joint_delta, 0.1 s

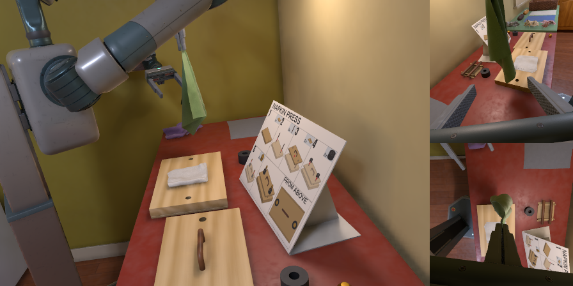R joints 116 16 -80 97 -62 103 -143, 503 -6 462, 0 0 -100, 75 -66 0, 2. L joints 72 67 -75 107 140 -58 -71, 534 206 266, -4 -89 -46, -100 5 0, 109. Torso joints 750. Base. Camera -73 -1126 565, 47 80 -36, 83 -54 -14

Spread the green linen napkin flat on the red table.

R503501495499503498527498 B500500500
